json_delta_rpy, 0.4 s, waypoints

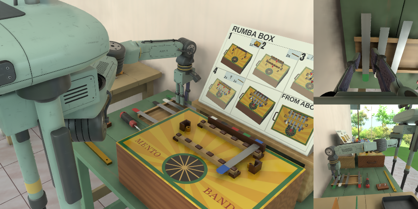R 841 241 41, 0 0 -100, -100 -3 0, 29. Base. Camera -74 -634 737, 57 66 -50, 76 -65 0

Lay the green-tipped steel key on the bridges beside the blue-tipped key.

{"arm": {"position": {"x": 0.0, "y": 0.0, "z": -8.0}}, "base": {"forward": -0.1, "left": 0.0, "turn_left": 0.0}}
